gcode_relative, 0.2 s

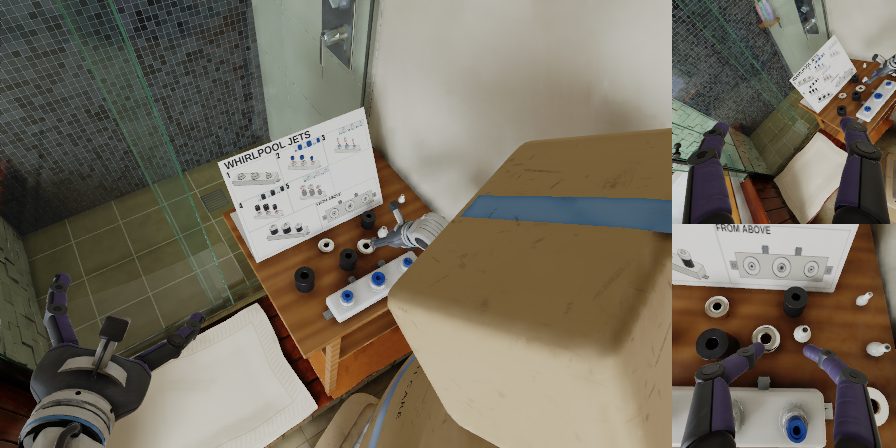R 335 -425 82, 53 -24 -82, -41 -91 0, 45, tips 0 -31 146, 0 31 147. L 405 138 583, 58 -65 -49, -81 -41 -42, 126, tips 0 75 146, 0 -74 147. Base. Camera 114 178 1036, 30 -48 -82, -82 -57 3

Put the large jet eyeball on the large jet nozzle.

T1 G91 G1 X12.6 Y-27.5 Z-8.0 A0.1 B0.1 C-2.9 S44.5
T2 G91 G1 X0.1 Y-0.6 Z0.0
